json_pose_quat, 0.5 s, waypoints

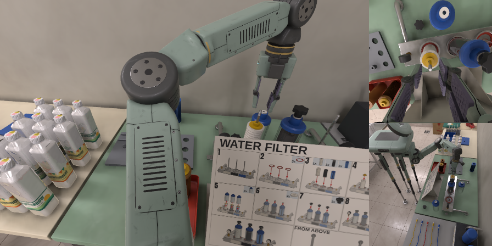R 705 -252 268, 1 -2 -100, -31 -95 1, 32. Base. Camera 242 -1 545, 79 -1 -61, -1 -100 0
{"arm": {"position": [0.705, -0.252, 0.268], "rotation": [0.007, 0.988, -0.156, 0.006], "gripper": 0.032}, "base": [0.000, 0.000, 0.000]}

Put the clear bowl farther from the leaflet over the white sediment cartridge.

{"arm": {"position": [0.796, -0.317, 0.205], "rotation": [0.029, 0.973, -0.152, 0.171], "gripper": 0.054}}
